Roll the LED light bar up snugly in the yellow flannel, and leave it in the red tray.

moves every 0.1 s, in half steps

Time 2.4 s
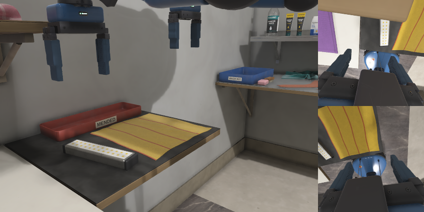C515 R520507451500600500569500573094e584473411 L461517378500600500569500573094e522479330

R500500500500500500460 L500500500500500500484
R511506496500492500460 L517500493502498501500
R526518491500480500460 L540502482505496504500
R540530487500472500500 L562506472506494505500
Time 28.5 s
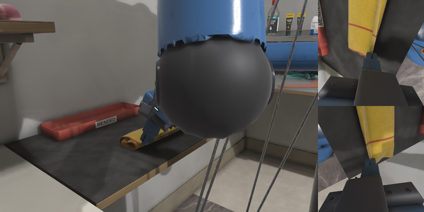C515 R530565450462586533435449557002e629502411 L490565404461586533565551444002e510508305

R500526500506500508500 L500526500506502505500
R500508500503500503522 L499508499503500503522
hold
L500500500
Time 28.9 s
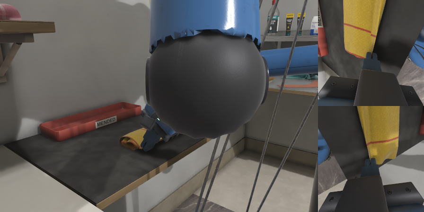C515 R530569450459584536437446555002e630502412 L490569405459584536563555445002e509508304

hold
hold
hold
R500498500499500499500 L500498500499500499500
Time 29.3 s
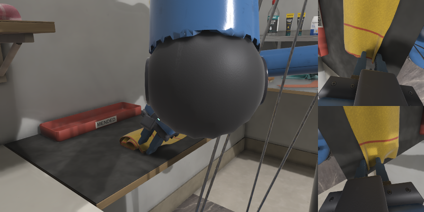C515 R530569450459584536437446555024e630502412 L490569405459584536563555445024e509508305

R503484500494500492500 L501484499491500492500
R501468499485500484540 L501468499485498484540
R492462500481500477540 L497462509482498478540
R478462507479500475540 L491462519479500475540
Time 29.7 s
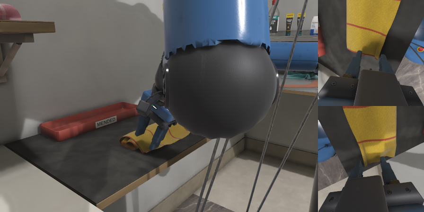C515 R530563450469591528431458560053e624505410 L490563405468591527569542441052e513510309

R465472514478500474527 L481472532478500474527
R454482517476500473500 L475482542476500473500
R451492517476500473500 L475492542476500473500
R455498516478500474500 L477498536478500474500
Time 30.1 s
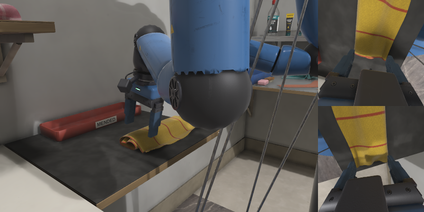C515 R521559454487599511426483565080e600514415 L485559413488599511575516435079e515515331

R464498510481500477500 L483498528481500480500
R475496507485500484500 L488498519487500485500
R487498502493500490500 L493498510494500492500
hold
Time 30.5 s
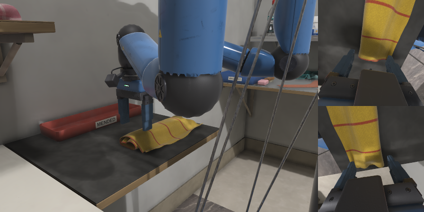C515 R515558455500600500424500566080e585516422 L482558418500600500575500434079e510516344

hold
hold
hold
hold
